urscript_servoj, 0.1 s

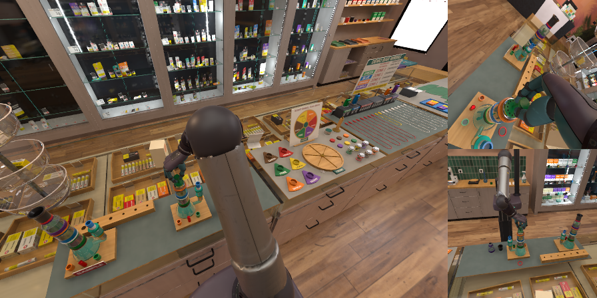R joints -9 34 -15 90 -131 -68 62, 533 101 277, 2 -1 -100, 0 100 -1, 5, tips 15 37 124, 24 57 125, 7 57 125, -10 42 56, -22 42 51. Torso joints 933. Base. Camera 19 120 866, 68 -31 -66, -41 -91 0
servoj([-0.1614, 0.5940, -0.2538, 1.5778, -2.2855, -1.1793, 1.0873])
rq_move(241)
set_thumb([0.015, 0.037, 0.124])
set_index([0.024, 0.057, 0.125])
set_middle([0.007, 0.057, 0.125])
set_ring([-0.010, 0.042, 0.056])
set_little([-0.022, 0.042, 0.051])
set_torso([0.933])
set_base([0.000, 0.000, 0.0000])

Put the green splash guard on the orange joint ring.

servoj([-0.1606, 0.6056, -0.2509, 1.5848, -2.2777, -1.1650, 1.0734])
rq_move(255)
set_thumb([0.016, 0.046, 0.121])
set_index([0.023, 0.054, 0.124])
set_middle([0.006, 0.052, 0.123])
set_ring([-0.011, 0.042, 0.057])
